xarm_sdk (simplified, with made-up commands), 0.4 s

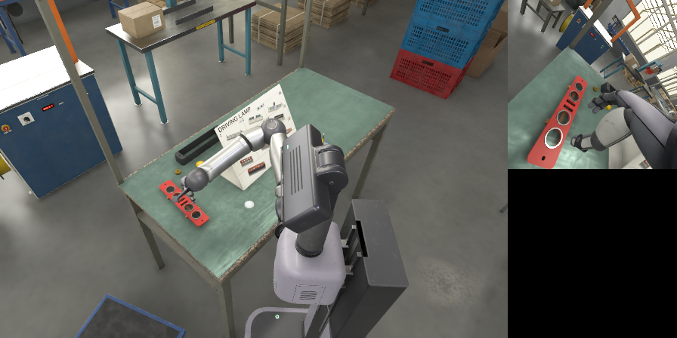R 438 -342 934, 0 1 -100, 53 -85 -1, 53, tips 13 6 105, 20 72 105, 5 72 105, -8 34 55. Base. Camera 180 420 1915, 2 -68 -74, -100 -4 1
arm.set_servo_cartesian([438.2, -342.2, 933.8, -179.6, 0.0, 32.1])
arm.set_gripper_position(558)
arm.move_thumb(12.8, 6.5, 104.6)
arm.move_index(19.8, 71.9, 105.4)
arm.move_middle(5.2, 72.0, 105.2)
arm.move_ring(-8.1, 33.8, 55.1)
base.move(0.0, 0.0, 0.0)

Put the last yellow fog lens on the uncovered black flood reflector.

arm.set_servo_cartesian([448.6, -424.8, 932.4, -180.1, 0.3, 16.0])
arm.set_gripper_position(562)
arm.move_thumb(12.9, 6.2, 104.6)
arm.move_index(19.8, 72.1, 105.4)
arm.move_middle(5.2, 72.2, 105.2)
arm.move_ring(-8.1, 33.8, 55.2)
base.move(0.0, 0.1, 0.0)
